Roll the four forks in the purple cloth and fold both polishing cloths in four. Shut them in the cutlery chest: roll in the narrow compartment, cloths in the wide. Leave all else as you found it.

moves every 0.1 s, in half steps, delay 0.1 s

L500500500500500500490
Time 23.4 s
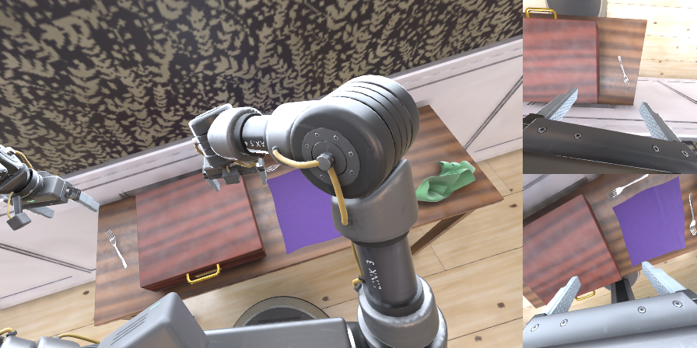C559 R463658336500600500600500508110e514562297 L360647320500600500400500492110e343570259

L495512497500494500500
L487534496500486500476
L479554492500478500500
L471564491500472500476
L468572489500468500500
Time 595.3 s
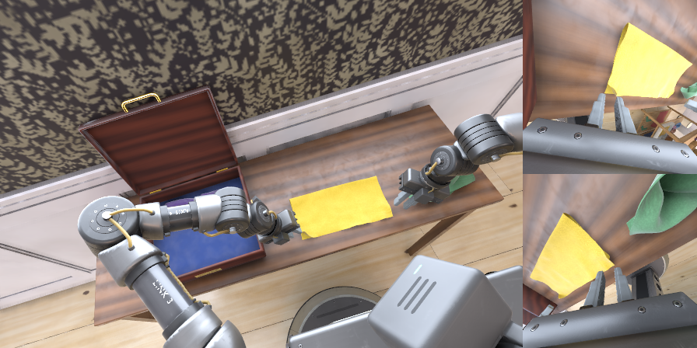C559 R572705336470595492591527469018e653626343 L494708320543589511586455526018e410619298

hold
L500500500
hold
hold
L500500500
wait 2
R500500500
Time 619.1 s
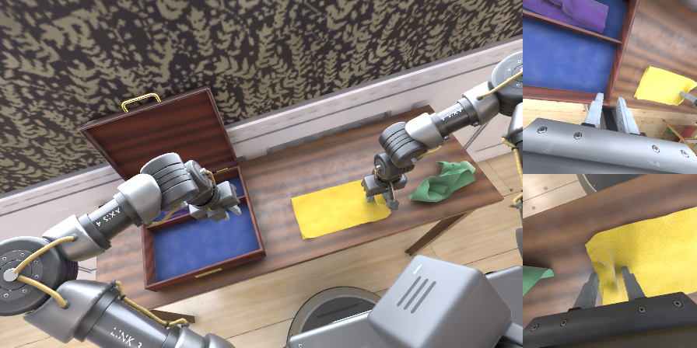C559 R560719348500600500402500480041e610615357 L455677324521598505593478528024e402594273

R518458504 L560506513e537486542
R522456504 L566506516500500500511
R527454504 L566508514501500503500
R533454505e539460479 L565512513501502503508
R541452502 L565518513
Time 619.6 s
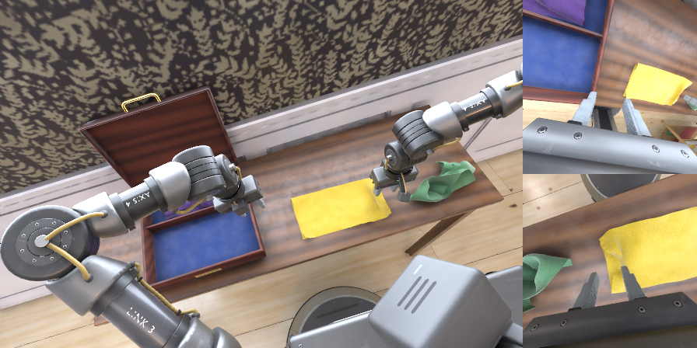C559 R566708349500600500402500480041e619606353 L471679328520598505594480528055e412591285

R548452501 L567520512498502504508
R555452500 L569522513499502506500
R558456499 L569522513499504506507
R560460500 L569524513500504504500
R556466503 L569526513500502504506e572504550
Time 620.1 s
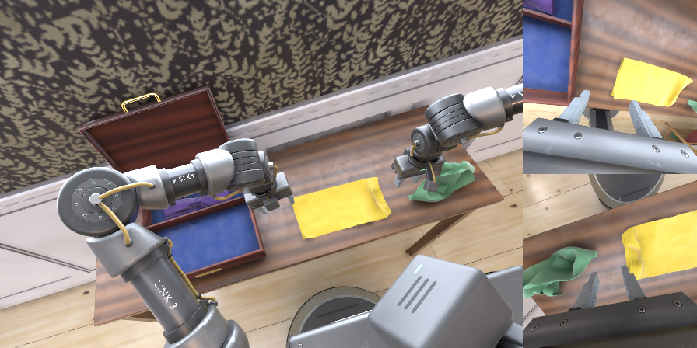C559 R580697350499600500402499480041e635599345 L488685332515599503595484525070e427592299

R557470505 L572528517499502506500e580506551
R559474506 L575530518499502506506e587510550
R565476507 L581532521499504506500
R565478509 L584536520499504506505
R563480508e552500461 L582536519499502506500
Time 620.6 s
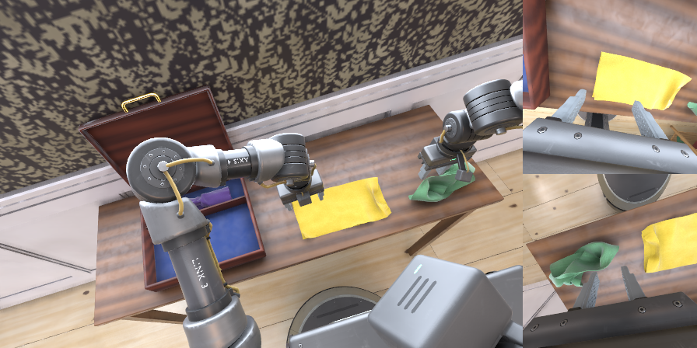C559 R595690351499600500402500480041e651599335 L507692337510599502597490523087e449595312

R558482508 L575534518499502506503
R550484506 L565528518500502504500
R539488506 L552522512500502504500
R522494504 L530514508
L510506503
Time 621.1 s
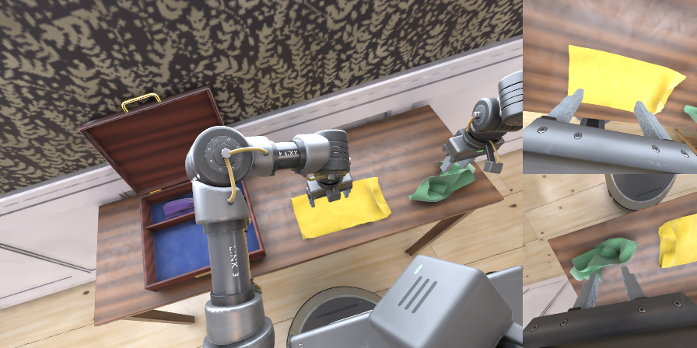C559 R607687353499600500402499480041e660600328 L522699340505600501597495522090e467601318

R500498500
hold
hold
hold
hold
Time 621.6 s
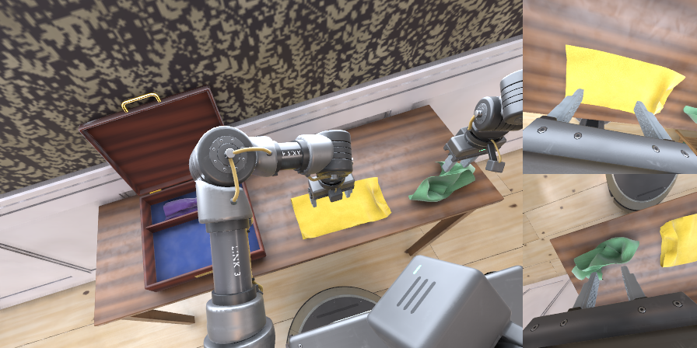C559 R607687353500600500402500480041e660600328 L522699340506600501597494522090e467601318

R500500500
hold
hold
hold
L512518503499500502495
R500500500 L523538507498500504490
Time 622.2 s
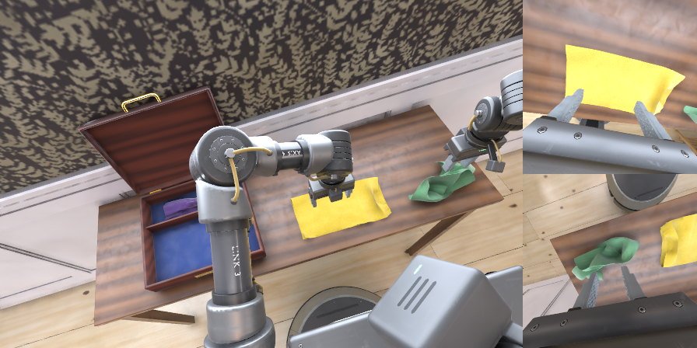C559 R607687353500600500402500480041e660600328 L522699341506600501597494522090e468601319

L533556509499502506500
L535560510499502506497e557538514
L530558508
L522548506501500503500
L512538503501500503500
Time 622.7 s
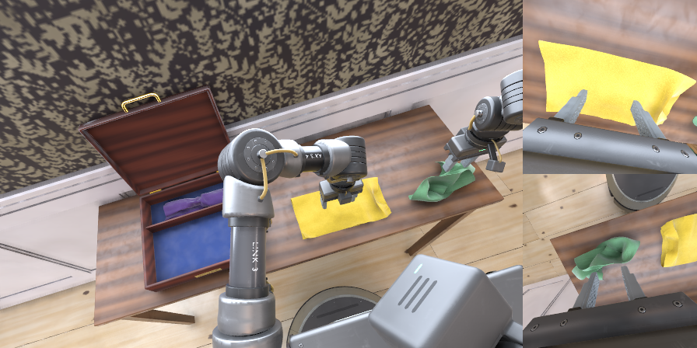C559 R607687353500600500402500480041e660600328 L530713343501600500598499521078e480611323

L506532501
L504526502
L503522499
L500516500
L500512500500500500500e496518505
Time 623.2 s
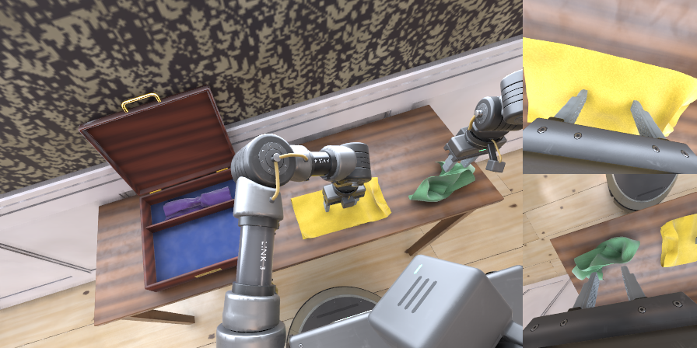C559 R607687353500600500402500480041e660600328 L531720343500600500598500521078e483616324

L500508500
hold
hold
L500504500500500500494
hold
hold
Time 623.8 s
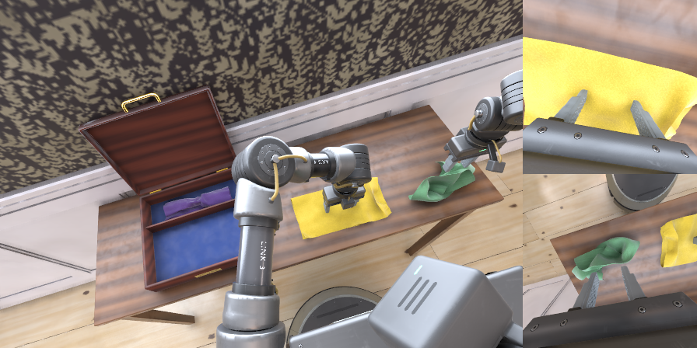C559 R607687353500600500402500480041e660600328 L531721343500600500598500521073e482618324

hold
L500504500500500500493
hold
L500504500500500500494
hold
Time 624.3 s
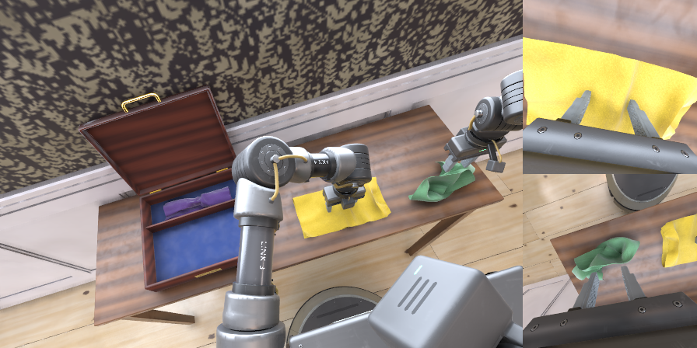C559 R607687353500600500402500480041e660600328 L531721343500600500598500521060e483618324

L498504499500500500494
hold
L498504499498500499497
hold
hold
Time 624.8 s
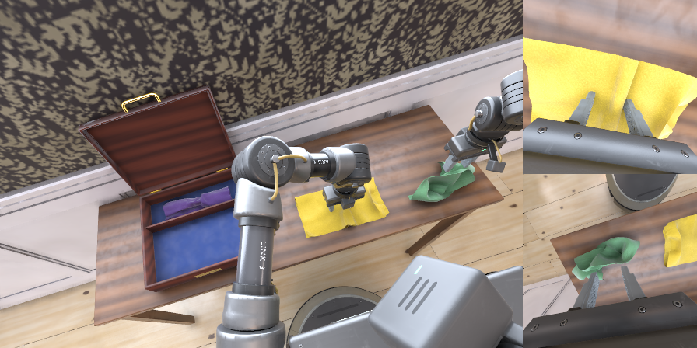C559 R607687353500600500402500480041e660600328 L531721343500600500598500521052e482618324

L500504500500500500496
hold
hold
L498504499500500500494
hold
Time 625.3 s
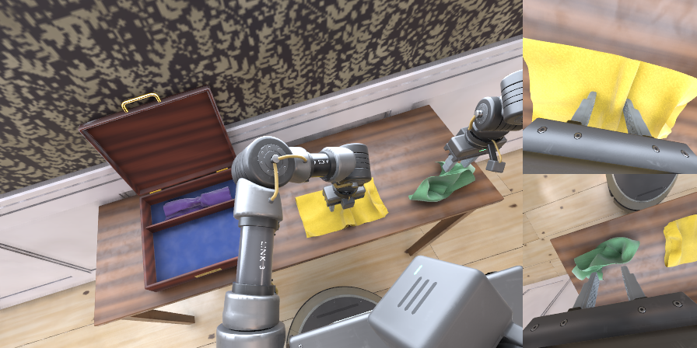C559 R607687353500600500402500480041e660600328 L531721343500600500598500521042e482618324

L498504499500500500497
hold
L500504500500500500496
hold
hold
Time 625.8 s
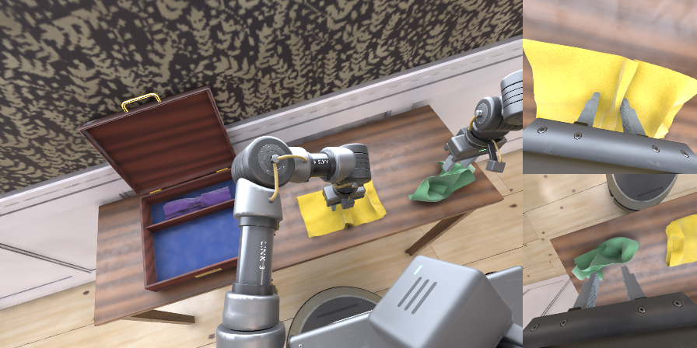C559 R607687353500600500402500480041e660600328 L531721343500600500598500521036e482618324

hold
L498504499500500500493
hold
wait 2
L500504500500500500494
hold
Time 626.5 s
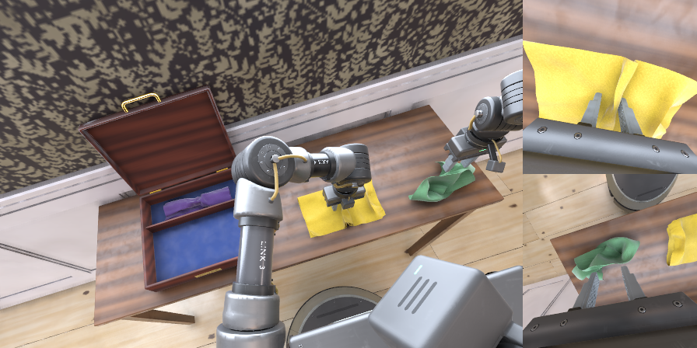C559 R607687353500600500402500480041e660600328 L531721343500600500598500521025e482618324

L500504500498500499497
hold
hold
L498504499500500500496
hold
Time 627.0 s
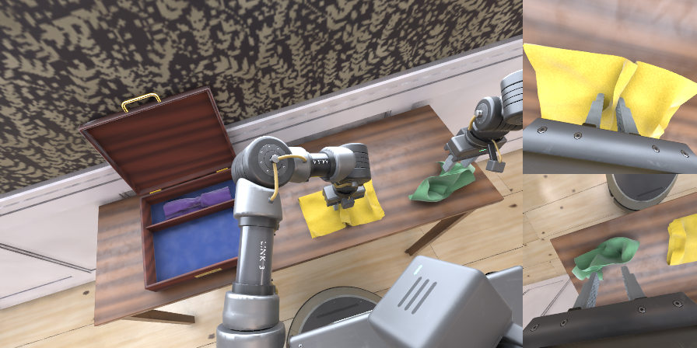C559 R607687353500600500402500480041e660600328 L531721343501600500598500521019e482618324

L498504499500500500497
L498504499500500500493
hold
L501504498500500500495
hold
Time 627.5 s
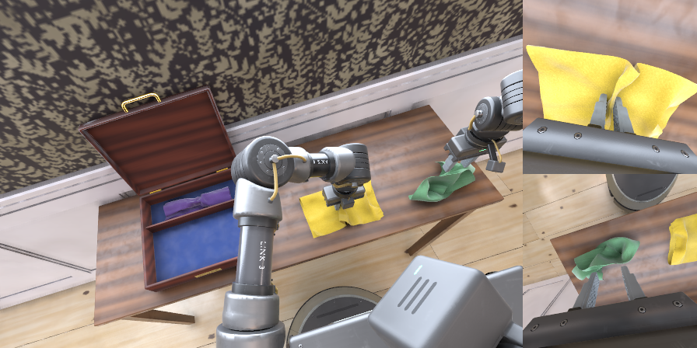C559 R607687353500600500402500480041e660600328 L531721343500600500598500521008e482618324

hold
L500504500500502500495
hold
hold
hold
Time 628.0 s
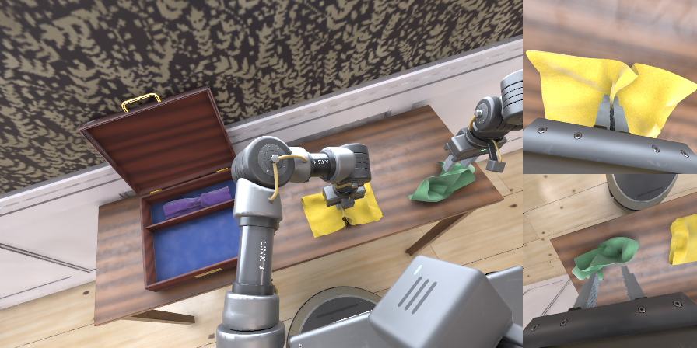C559 R607687353500600500402500480041e660600328 L531721343500600500598500521003e482618324

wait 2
L498494499
L498484499
L500474500
L500468500
L501462498
L501460498
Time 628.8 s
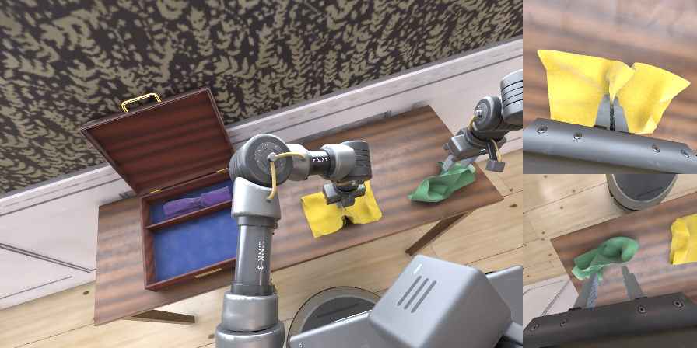C559 R607687353500600500402500480041e660600328 L531716343500600500598500521003e481614323

L500454500
L500450500
L498450499
L498456499
L500472500
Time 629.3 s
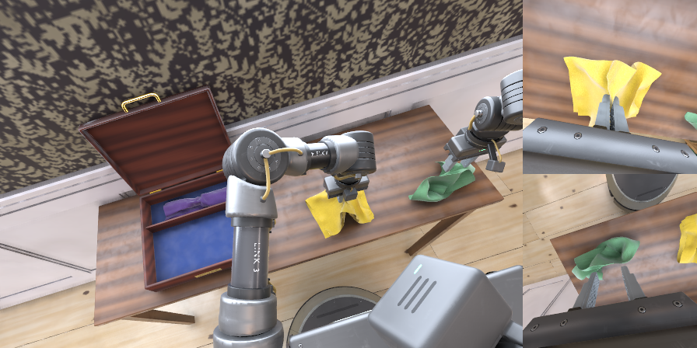C559 R607687353500600500402500480041e660600328 L531704343501600500598499521003e480606321

hold
hold
hold
hold
L498478499
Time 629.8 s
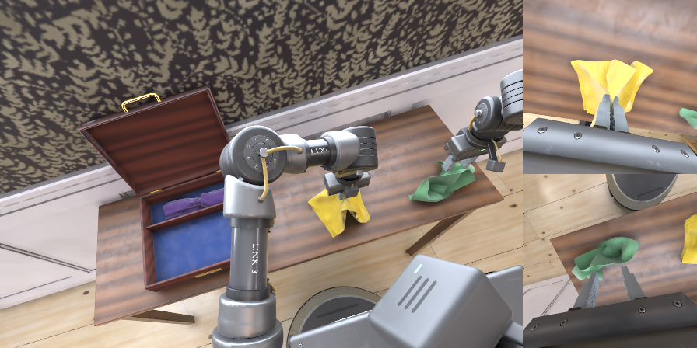C559 R607687353500600500402500480041e660600328 L531702343500600500598500521003e480605320

L500458500e501464485
L500444500e500458482
L499444497e500460482
L492448498499498502500
L486454498
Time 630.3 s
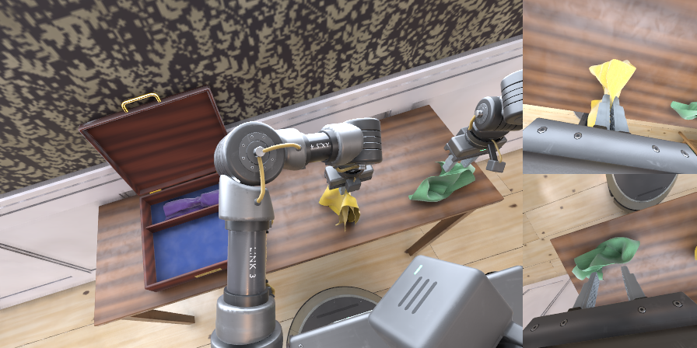C559 R607687353500600500402500480041e660600328 L531690343500600500598500521003e479596316

L480460495498498499500
L475464492500498500500
L472470493500496500500
L477474493
L487486496
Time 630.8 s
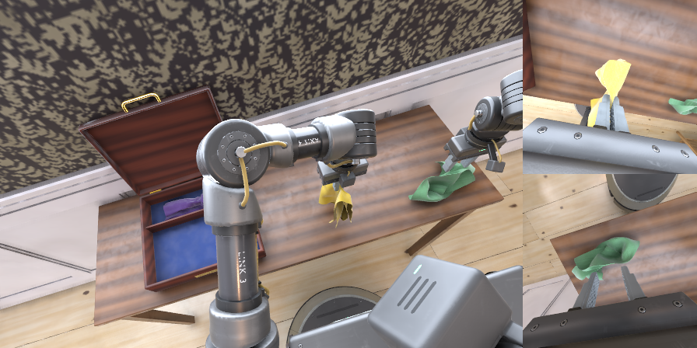C559 R607687353500600500402500480041e660600328 L525681342500600500597500523003e473590313

hold
hold
L500500500
hold
hold
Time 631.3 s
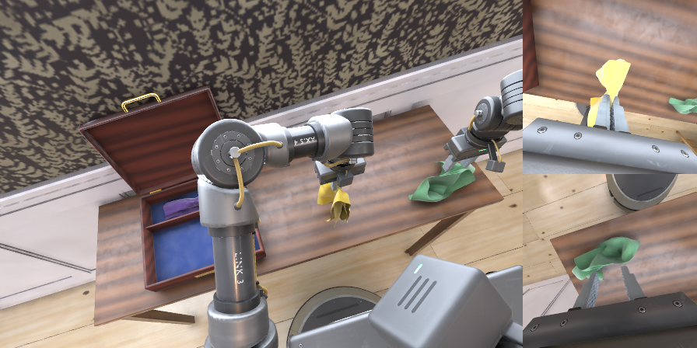C559 R607687353500600500402500480041e660600328 L525680341500600500597500523003e472590313

hold
L498500499
hold
hold
hold
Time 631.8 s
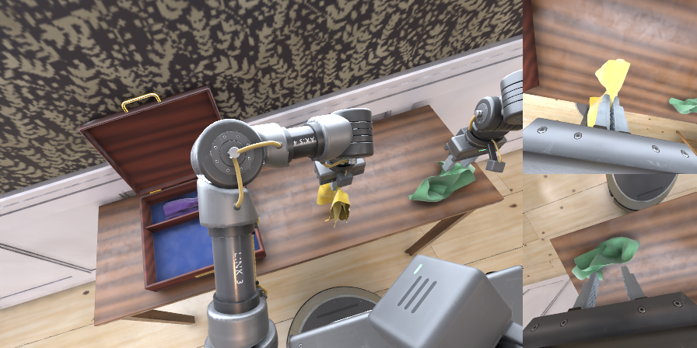C559 R607687353500600500402500480041e660600328 L524680341500600500597500523003e472589313

hold
hold
hold
hold
hold
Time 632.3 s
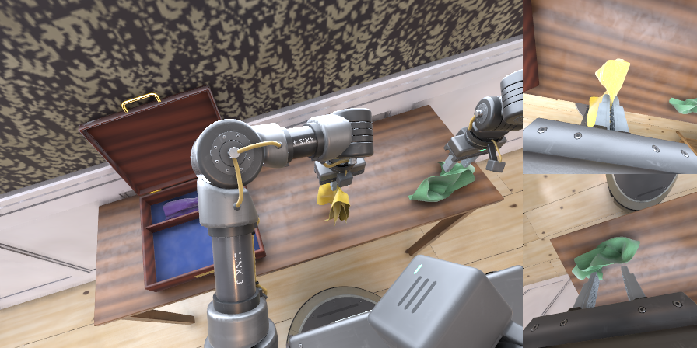C559 R607687353500600500402500480041e660600328 L524680341500600500597500523003e472590313

hold
hold
hold
hold
hold
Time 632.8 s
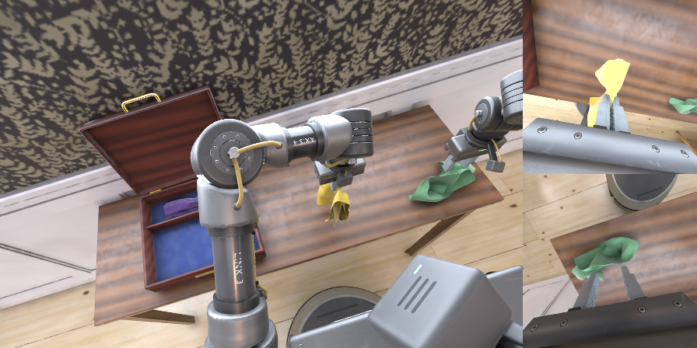C559 R607687353500600500402500480041e660600328 L524681341500600500597500523003e472590313

hold
hold
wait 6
L479488497
L458476491
L440466487500498500500
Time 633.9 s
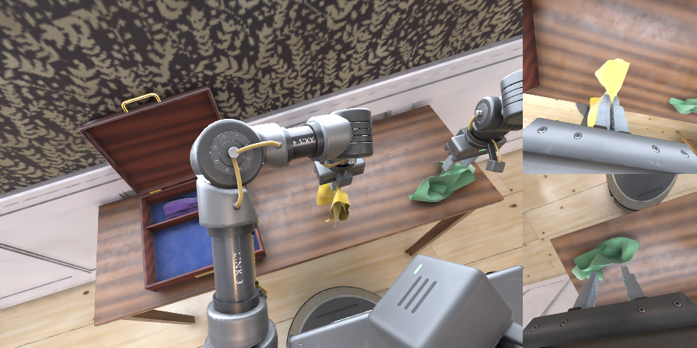C559 R607687353500600500402500480041e660600328 L522679341500600500597500523003e468588312

L432464485
L428464483498498499500
L428466483
L427472485500498500500
L427478485e439482466
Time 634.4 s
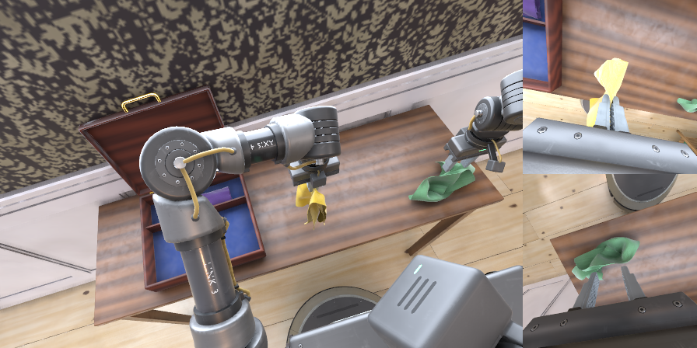C559 R607687353500600500402500480041e660600328 L505671337501600500597499525003e451582305

L430488484e442486468
L432494485e446492470
L432498485498500504500
L431498487
L433498488498498504500
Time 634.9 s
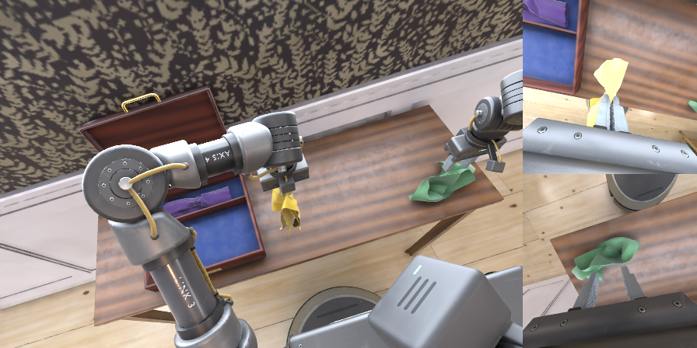C559 R607687353500600500402500480041e660600328 L487668333500600500597501525003e438581297

L434498486499498506500
L434498486498498508500
L433498488498500508500
L433498488497500507500
L431500487498500508500e471494473
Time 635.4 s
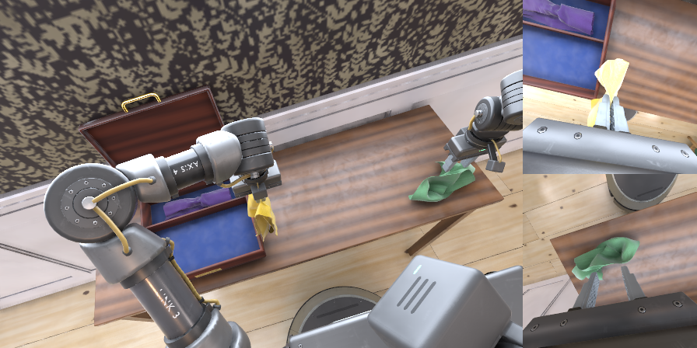C559 R607687353500600500402500480041e660600328 L471668330495600498596505526003e428581291

L432500485498498508500e474492472
L434498486498498508500e477492474
L434498486497500510500e486484469
L434500486497500510500e491482469
L434498484498500508500e485488471
